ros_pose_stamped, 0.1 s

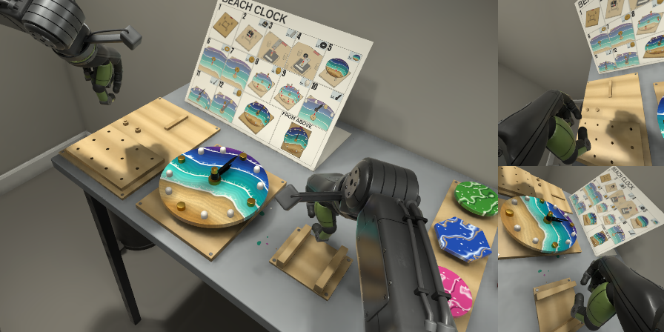R 554 -124 77, 0 1 -100, 52 86 0, 7, tips 18 31 106, 18 63 108, 6 44 74, -10 40 66, -22 39 60. L 394 303 154, -1 0 -100, -64 -77 0, 6, tips 18 -32 107, 18 -62 108, 6 -43 74, -10 -40 66, -21 -39 60. Base. Camera 204 -349 571, 48 56 -68, 79 -61 6
right_pose: {position: {x: 0.5543, y: -0.1236, z: 0.0773}, orientation: {x: -0.269, y: -0.963, z: -0.002, w: 0.002}}
right_gripper: {position: 0.0072}
right_thumb: {thumb_x: 0.0177, thumb_y: 0.0310, thumb_z: 0.1064}
right_index: {index_x: 0.0177, index_y: 0.0630, index_z: 0.1080}
right_middle: {middle_x: 0.0061, middle_y: 0.0436, middle_z: 0.0740}
right_ring: {ring_x: -0.0098, ring_y: 0.0398, ring_z: 0.0659}
right_little: {little_x: -0.0216, little_y: 0.0387, little_z: 0.0596}
left_pose: {position: {x: 0.3943, y: 0.3035, z: 0.1536}, orientation: {x: -0.940, y: 0.342, z: 0.003, w: 0.000}}
left_gripper: {position: 0.0059}
left_thumb: {thumb_x: 0.0175, thumb_y: -0.0318, thumb_z: 0.1068}
left_index: {index_x: 0.0181, index_y: -0.0621, index_z: 0.1079}
left_middle: {middle_x: 0.0060, middle_y: -0.0432, middle_z: 0.0741}
left_ring: {ring_x: -0.0100, ring_y: -0.0405, ring_z: 0.0657}
left_little: {little_x: -0.0211, little_y: -0.0393, little_z: 0.0597}
base: {forward: 0.0000, left: 0.0000, turn_left: 0.000}

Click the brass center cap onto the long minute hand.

right_pose: {position: {x: 0.5542, y: -0.1235, z: 0.0774}, orientation: {x: -0.269, y: -0.963, z: -0.002, w: 0.002}}
right_gripper: {position: 0.0089}
right_thumb: {thumb_x: 0.0172, thumb_y: 0.0280, thumb_z: 0.1064}
right_index: {index_x: 0.0171, index_y: 0.0658, index_z: 0.1079}
right_middle: {middle_x: 0.0061, middle_y: 0.0433, middle_z: 0.0745}
right_ring: {ring_x: -0.0098, ring_y: 0.0398, ring_z: 0.0658}
right_little: {little_x: -0.0214, little_y: 0.0387, little_z: 0.0597}
left_pose: {position: {x: 0.3944, y: 0.3030, z: 0.1535}, orientation: {x: -0.940, y: 0.342, z: 0.004, w: 0.000}}
left_gripper: {position: 0.0074}
left_thumb: {thumb_x: 0.0175, thumb_y: -0.0288, thumb_z: 0.1068}
left_index: {index_x: 0.0176, index_y: -0.0650, index_z: 0.1079}
left_middle: {middle_x: 0.0057, middle_y: -0.0436, middle_z: 0.0737}
left_ring: {ring_x: -0.0101, ring_y: -0.0405, ring_z: 0.0654}
left_little: {little_x: -0.0216, little_y: -0.0391, little_z: 0.0590}
